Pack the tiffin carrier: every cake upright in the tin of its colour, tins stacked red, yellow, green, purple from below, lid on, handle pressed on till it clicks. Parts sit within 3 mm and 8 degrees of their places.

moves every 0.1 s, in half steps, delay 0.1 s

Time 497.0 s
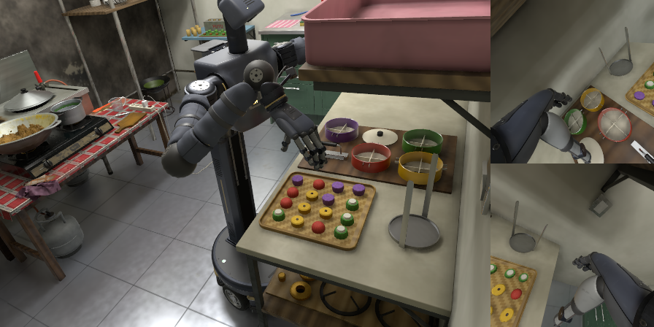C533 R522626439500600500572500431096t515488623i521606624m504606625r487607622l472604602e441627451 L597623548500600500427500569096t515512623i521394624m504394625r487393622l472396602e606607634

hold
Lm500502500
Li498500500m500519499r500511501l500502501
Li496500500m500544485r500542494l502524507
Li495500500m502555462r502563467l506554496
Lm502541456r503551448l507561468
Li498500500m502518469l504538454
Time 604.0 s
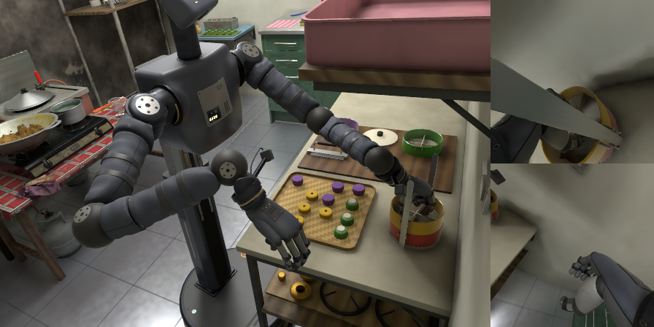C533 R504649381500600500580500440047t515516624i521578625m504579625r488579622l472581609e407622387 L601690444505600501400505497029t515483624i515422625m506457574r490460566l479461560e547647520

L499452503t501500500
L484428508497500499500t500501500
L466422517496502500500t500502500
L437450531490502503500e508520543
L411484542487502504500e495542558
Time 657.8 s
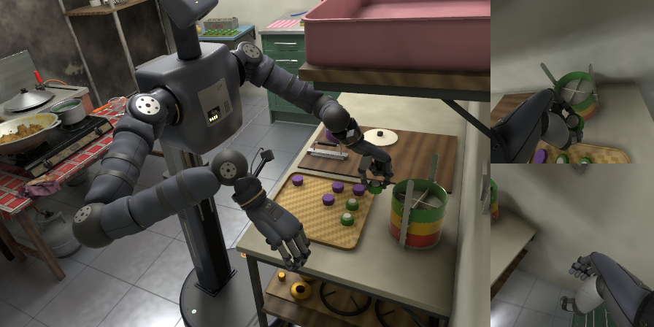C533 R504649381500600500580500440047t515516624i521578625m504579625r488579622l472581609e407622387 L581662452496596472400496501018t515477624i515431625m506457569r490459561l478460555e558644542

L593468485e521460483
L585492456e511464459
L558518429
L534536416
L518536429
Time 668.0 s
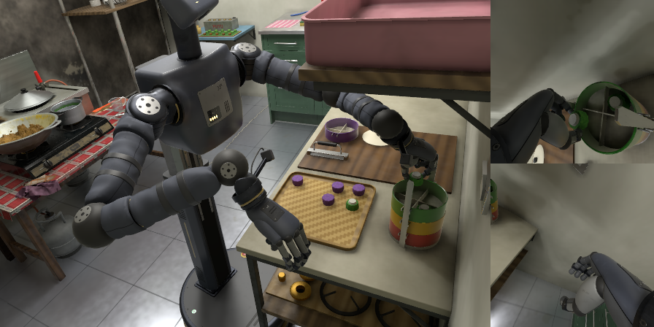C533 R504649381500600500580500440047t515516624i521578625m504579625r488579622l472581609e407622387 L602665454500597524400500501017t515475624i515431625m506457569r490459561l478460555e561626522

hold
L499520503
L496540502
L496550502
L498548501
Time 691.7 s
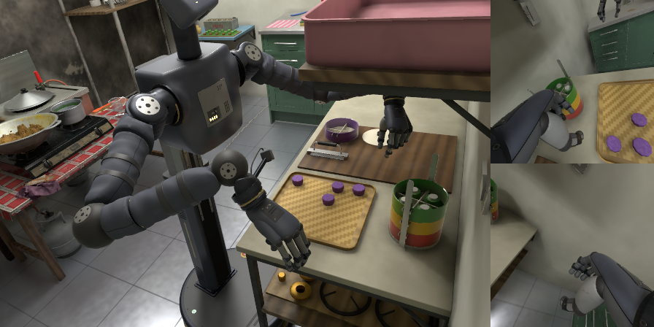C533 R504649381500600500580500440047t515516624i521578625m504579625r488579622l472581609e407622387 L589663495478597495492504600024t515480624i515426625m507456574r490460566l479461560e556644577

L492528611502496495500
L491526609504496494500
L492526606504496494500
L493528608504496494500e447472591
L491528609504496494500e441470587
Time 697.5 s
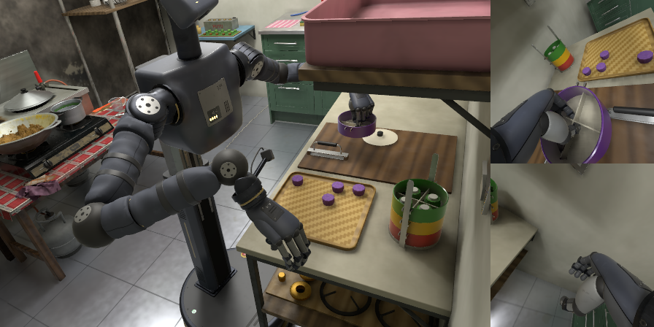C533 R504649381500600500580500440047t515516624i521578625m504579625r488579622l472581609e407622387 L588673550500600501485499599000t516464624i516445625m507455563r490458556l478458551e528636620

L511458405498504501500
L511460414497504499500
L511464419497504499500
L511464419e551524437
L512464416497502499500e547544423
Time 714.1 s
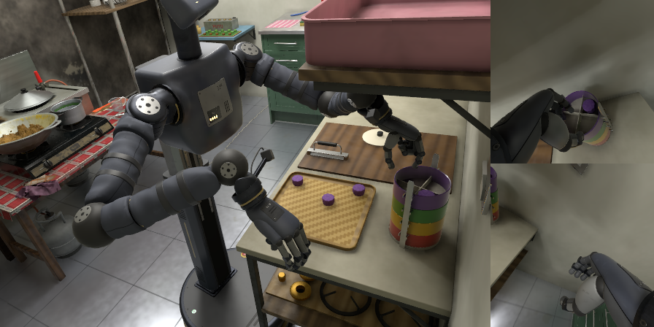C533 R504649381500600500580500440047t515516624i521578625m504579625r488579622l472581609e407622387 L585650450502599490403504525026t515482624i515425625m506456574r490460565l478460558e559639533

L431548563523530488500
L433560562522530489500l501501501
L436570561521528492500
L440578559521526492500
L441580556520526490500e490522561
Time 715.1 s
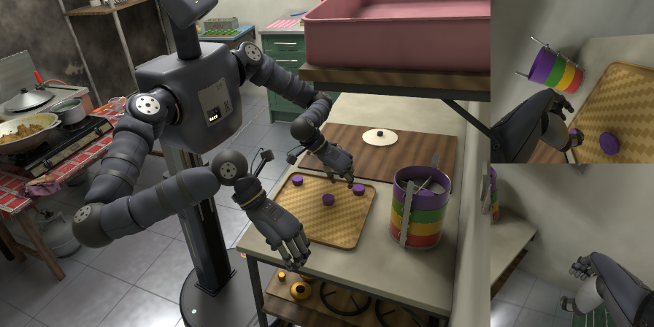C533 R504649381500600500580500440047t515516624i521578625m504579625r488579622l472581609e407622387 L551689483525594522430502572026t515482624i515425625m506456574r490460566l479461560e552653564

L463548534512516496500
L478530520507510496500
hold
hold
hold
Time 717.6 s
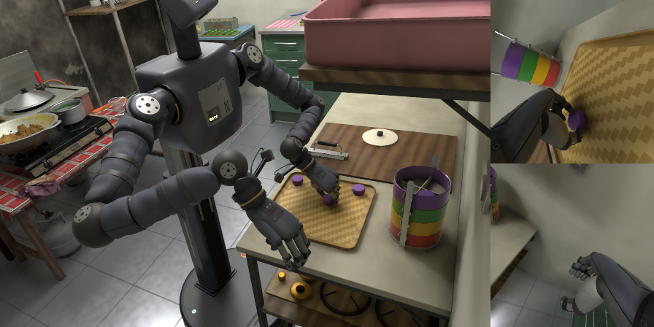C533 R504649381500600500580500440047t515516624i521578625m504579625r488579622l472581609e407622387 L547703486528593524435500576020t515478624i515428625m506456570r490460563l479461557e548657568

L505440497500502500500l500499499
L511424490500506500500
L525418479500512500500
L544418463500520500500
L558422451500526500500
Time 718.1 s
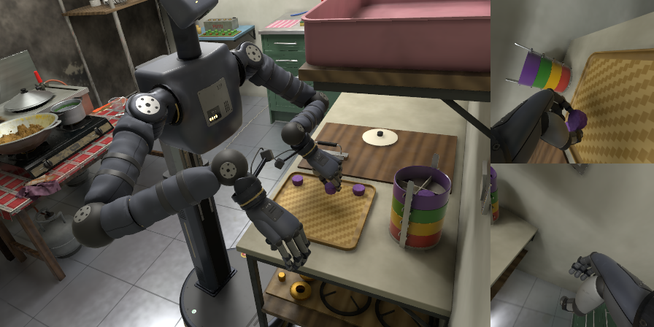C533 R504649381500600500580500440047t515516624i521578625m504579625r488579622l472581609e407622387 L551685483530593522440500580019t515477624i515429625m506456569r490459561l479460555e554651565

L563424447500528500500
L563424447500530500500e539446479
L563424447500530500500e536446482
L563424447500530500500e530448479
L563424447497530499500
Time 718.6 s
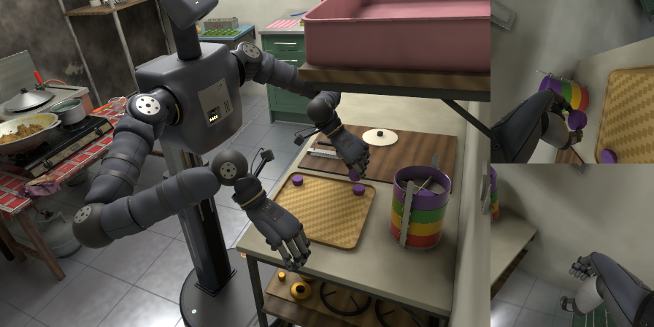C533 R504649381500600500580500440047t515516624i521578625m504579625r488579622l472581609e407622387 L570663467535593513466499594019t515477624i515429625m506456569r490459561l479460556e564637559

L567436442497532499500
L575456436500534500500
L584474436500534500500
L591490440497530499500
L598502450497522499500
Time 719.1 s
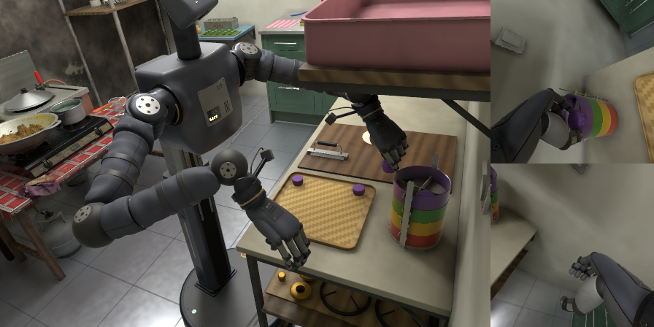C533 R504649381500600500580500440047t515516624i521578625m504579625r488579622l472581609e407622387 L589652451537593503493499600019t515477624i515429625m506456569r490459561l479460556e567628549

L601506461499512498500
L590506474
L565506483
L539506489
L516504497
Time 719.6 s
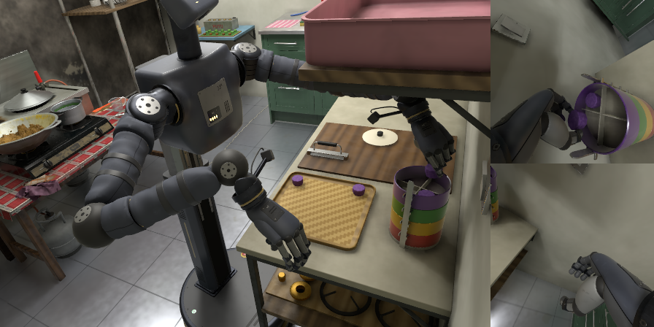C533 R504649381500600500580500440047t515516624i521578625m504579625r488579622l472581609e407622387 L611653443537593500501500600019t515477624i515429625m506456569r490459561l479460556e567624538

hold
hold
hold
hold
hold
L501502502
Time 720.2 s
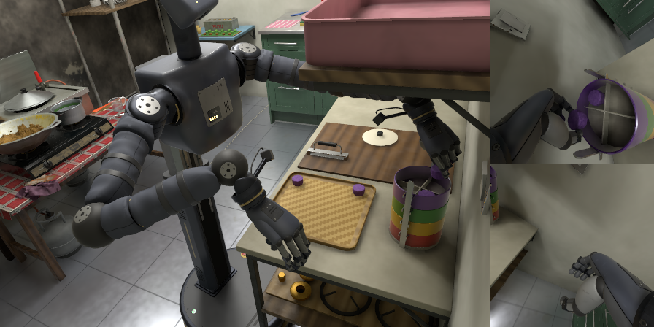C533 R504649381500600500580500440047t515516624i521578625m504579625r488579622l472581609e407622387 L612653443538593500501500600019t515477624i515429625m506456569r490459561l479460556e567624538

hold
hold
hold
L496518502
L494538505501502502500
L496550504
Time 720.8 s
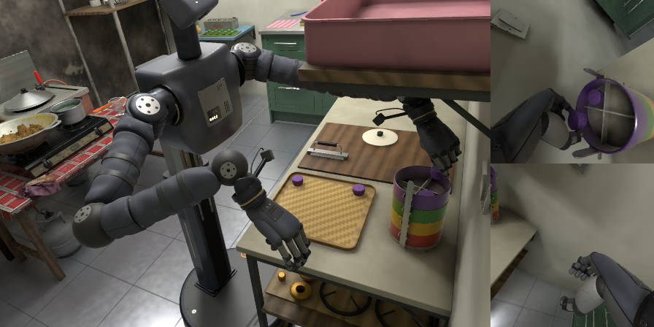C533 R504649381500600500580500440047t515516624i521578625m504579625r488579622l472581609e407622387 L612656443538593500501500600019t515477624i515429625m506456569r490459561l479460556e566626539

L499550503
L500542500
L499526498
L497512499
hold
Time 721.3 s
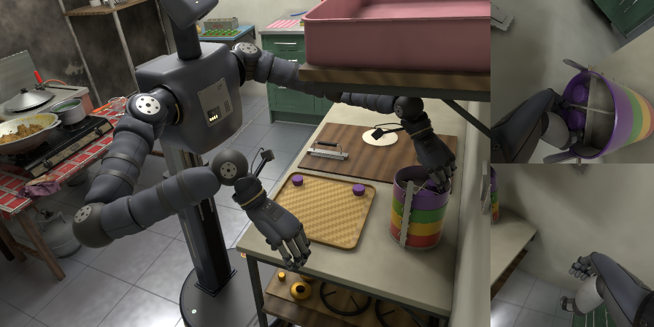C533 R504649381500600500580500440047t515516624i521578625m504579625r488579622l472581609e407622387 L611666443537593500502499600019t515477624i515429625m506456569r490459561l479460556e565630539

hold
hold
hold
L500498500
hold
hold
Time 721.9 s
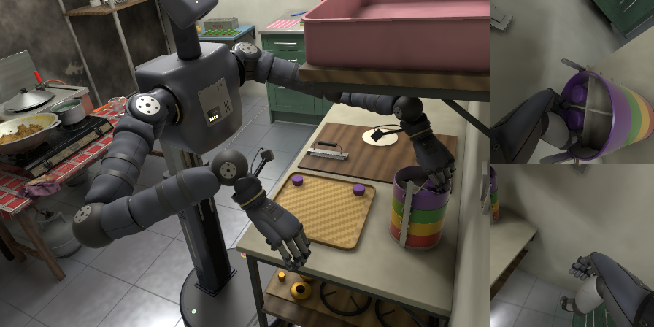C533 R504649381500600500580500440047t515516624i521578625m504579625r488579622l472581609e407622387 L611666443537593500502500600019t515477624i515429625m506456569r490459561l479460556e565630540

hold
Lt500498500i501502500
Lt499500500i500501500
Lt500502500i500498500
Lt500503500i499497500
Li500497500
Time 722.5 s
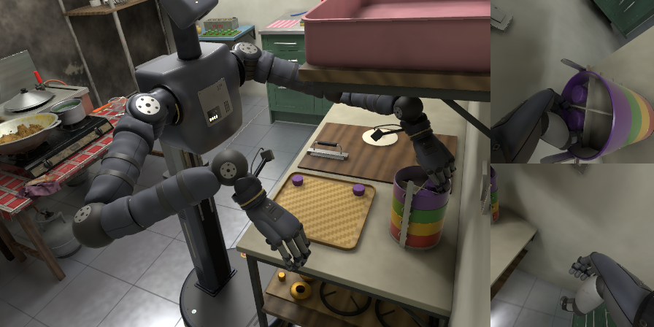C533 R504649381500600500580500440047t515516624i521578625m504579625r488579622l472581609e407622387 L611666443537593500502500600022t515479624i515427625m506456569r490459561l479460556e565630540

Lt500503500m500500501r500500501l500500501
Lm500500502
Lr500500501
L500486500
L500464500
L492442506m500500501r500500501l500500501e512472507
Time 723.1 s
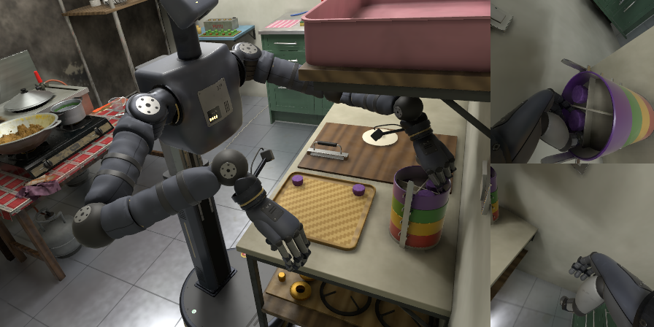C533 R504649381500600500580500440047t515516624i521578625m504579625r488579622l472581609e407622387 L611664443537593500502500600025t515481624i515425625m506456570r490459562l478460556e565629539

L478430513i500499500m500500502r500500502
L455440527m500500503l500500502
L427470543t500501500r500500502
L409496551
L404502554m500500501r500501502
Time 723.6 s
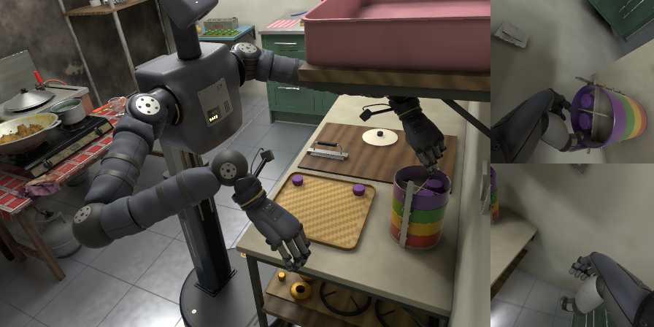C533 R504649381500600500580500440047t515516624i521578625m504579625r488579622l472581609e407622387 L597651451537593500501500600026t515482624i515424625m506457573r490459565l478460558e568627551

L408506557502502504500l501501501
L414514560503508510500
L421526566503512516500e492506571
L429540569506516521500
L434548570507518523500
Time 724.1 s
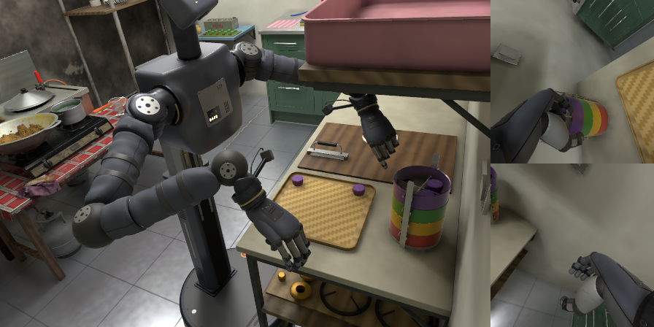C533 R504649381500600500580500440047t515516624i521578625m504579625r488579622l472581609e407622387 L576655466531595499508499600026t515482624i515424625m506457574r490460566l479461559e566630569

L436550569505518524500
L435550568505516524500
L435552568507516523500
L435550568506518521500
L435550568504518522500
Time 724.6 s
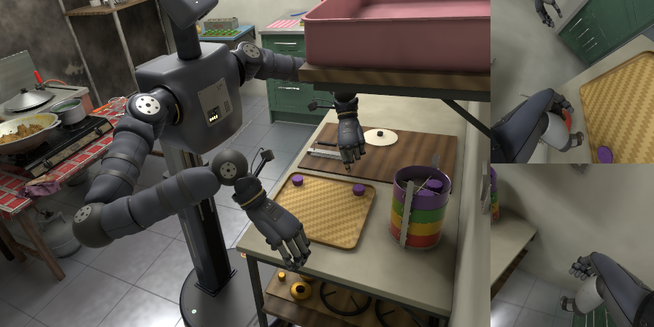C533 R504649381500600500580500440047t515516624i521578625m504579625r488579622l472581609e407622387 L556670486508600501526497597026t515482624i515424625m506457574r490460566l479461559e559631587

L435550568504518522500
L435550568507518523500
L435550568507518523500
L437550567506516521500
L437550567504516522500
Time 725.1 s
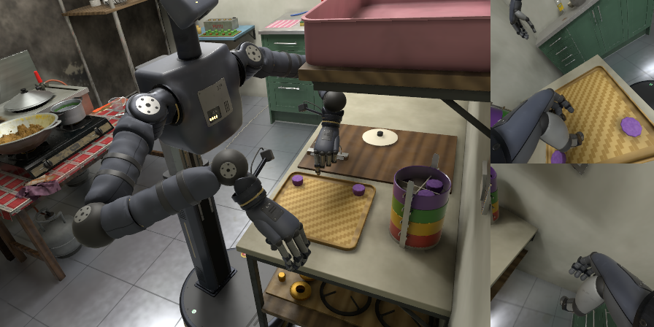C533 R504649381500600500580500440047t515516624i521578625m504579625r488579622l472581609e407622387 L539683503490599505541499591026t515482624i515424625m506457574r490460566l479461559e552628601

L438548564504516522500
L447542555504514518500
L462530541504510512500
L478518522502506508500
L489508510502504504500
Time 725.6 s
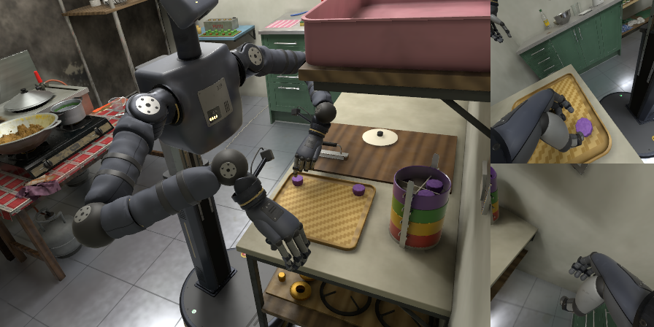C533 R504649381500600500580500440047t515516624i521578625m504579625r488579622l472581609e407622387 L525693517476596511551504586026t515482624i515424625m506457574r490460566l479461559e548627607

hold
hold
hold
L501520497t500503500i500497500
L501542497
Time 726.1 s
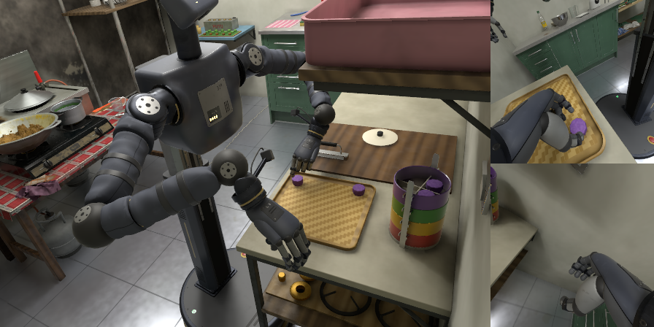C533 R504649381500600500580500440047t515516624i521578625m504579625r488579622l472581609e407622387 L524695518475596511552503585027t515483624i515424625m506457574r490460566l479461559e548628607

L499548498
L499540498
L500524500500498500500
hold
hold
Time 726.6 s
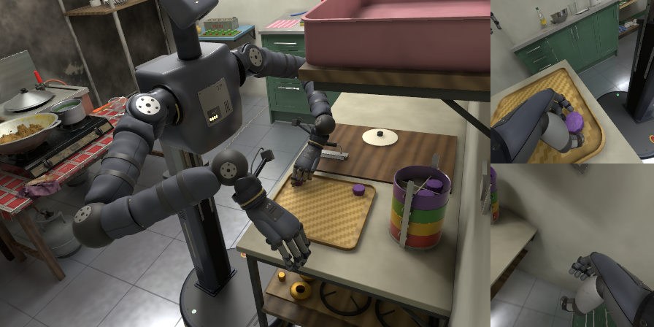C533 R504649381500600500580500440047t515516624i521578625m504579625r488579622l472581609e407622387 L524704517475596511551503586031t514485624i515422625m506457574r490460566l479461559e547632605

hold
Lt501494500i500505500
hold
hold
Lt500496500i500504500
Lt500496500i500504500
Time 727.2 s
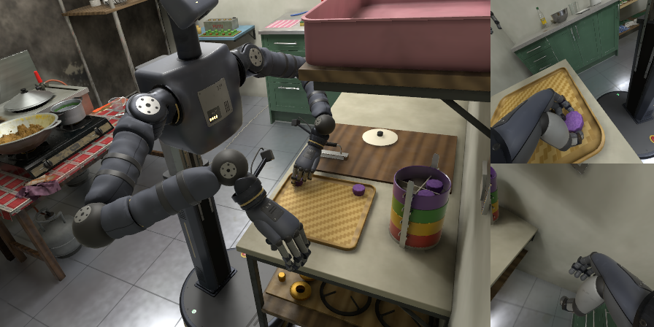C533 R504649381500600500580500440047t515516624i521578625m504579625r488579622l472581609e407622387 L524703517475596511551503586023t515479624i515426625m506457574r490460566l479461559e547632605

Lt500501500i500500501
Lt500497499i500503499m500500499r500499498l500500499
Lm500500497r500500497l500500498
Lt500495499i500505499l500500497
Lm500500497r500500497
L500488500m500500497l500499498
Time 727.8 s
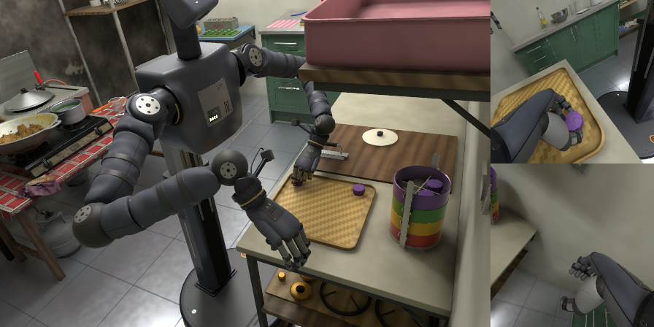C533 R504649381500600500580500440047t515516624i521578625m504579625r488579622l472581609e407622387 L524703518475596511551503586021t515478624i515428625m506457571r490460563l479461557e547632605

L500466500
L505444493r499499498l500499499e511474504
L514432482500496500500e515472499
L530432465500492500500
L549442445500488500500
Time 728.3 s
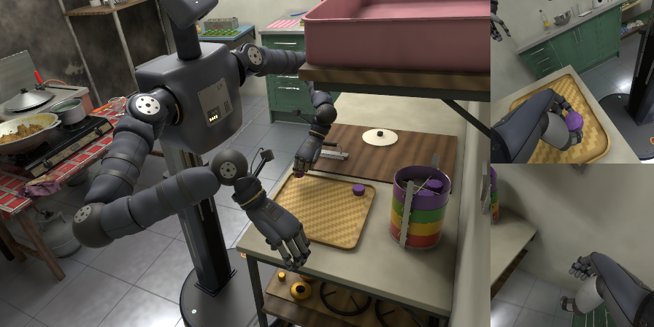C533 R504649381500600500580500440047t515516624i521578625m504579625r488579622l472581609e407622387 L527689514475596511549503587020t515478624i515428625m506457569r490459561l478460555e550627605

L560450432501486502500
L565456428501484502500
L567456427500484500500
L565456428499484498500
L563454429499484498500
